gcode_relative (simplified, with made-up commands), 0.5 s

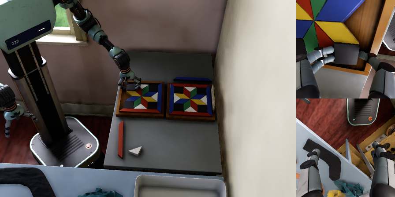R 262 -244 170, 0 0 -100, 0 100 0, 126, tips 0 -75 146, 12 74 147, -12 74 147. L 351 400 33, 13 12 -99, -72 -67 -17, 56, tips 0 39 138, 12 -34 134, -12 -34 134. Base. Camera 1350 -403 1402, -48 45 -75, 69 72 -1

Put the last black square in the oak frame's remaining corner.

T2 G91 G1 X0.7 Y-0.2 Z19.0 A-2.5 B2.7 C-0.4 S61.0
T2 M100 (thumb) 0.0 -0.1 0.7
T2 M100 (index) 0.0 -1.7 2.3
T2 M100 (middle) 0.0 -2.3 3.4
